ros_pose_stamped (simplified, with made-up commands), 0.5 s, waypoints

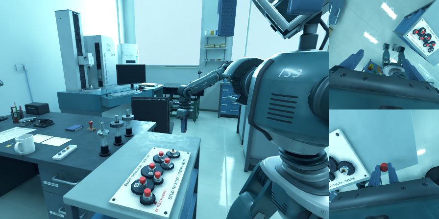R 228 -455 91, 0 0 -100, -56 -83 0, 21. L 341 240 491, 0 0 -100, 0 -100 0, 110. Base. Camera 462 427 445, -14 -96 -26, -99 14 0
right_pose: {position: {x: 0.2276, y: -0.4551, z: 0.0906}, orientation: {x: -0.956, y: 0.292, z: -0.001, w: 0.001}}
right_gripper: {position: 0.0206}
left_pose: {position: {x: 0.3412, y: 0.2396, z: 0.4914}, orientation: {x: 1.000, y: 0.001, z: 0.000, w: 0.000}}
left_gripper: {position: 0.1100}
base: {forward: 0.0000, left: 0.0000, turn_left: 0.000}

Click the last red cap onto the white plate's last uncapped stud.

right_pose: {position: {x: 0.2965, y: -0.3467, z: 0.0886}, orientation: {x: -0.974, y: 0.226, z: 0.002, w: 0.002}}
right_gripper: {position: 0.0000}
left_pose: {position: {x: 0.3413, y: 0.2398, z: 0.4915}, orientation: {x: 1.000, y: 0.001, z: 0.000, w: 0.000}}
base: {forward: -0.0002, left: -0.0001, turn_left: 0.000}
